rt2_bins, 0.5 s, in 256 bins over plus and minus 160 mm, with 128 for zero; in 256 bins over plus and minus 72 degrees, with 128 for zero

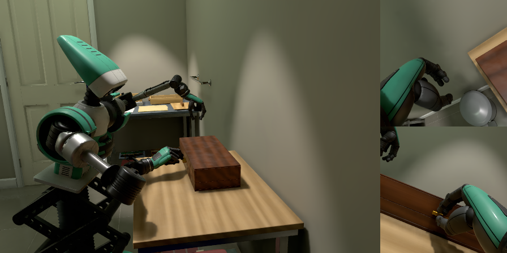R 423 119 57, 67 58 -47, 49 13 86, 6, tips 16 37 123, 23 55 124, 7 60 126, -10 43 57, -22 42 51. L 477 454 174, 0 0 -100, -95 -32 0, 24, tips 15 -27 124, 23 -67 126, 6 -66 125, -10 -40 66, -22 -39 59. Base. Camera 641 -1217 547, -12 96 -24, 99 11 -3

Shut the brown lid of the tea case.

0 112 123 166 106 156 117 205 127 124 129 128 134 129 128 132 127 128 126 132 128 127 133 128 128 128 128 128 128 190 128 128 128 128 128 128 128 128 128 128 128 128 128 128 128 128 128 128
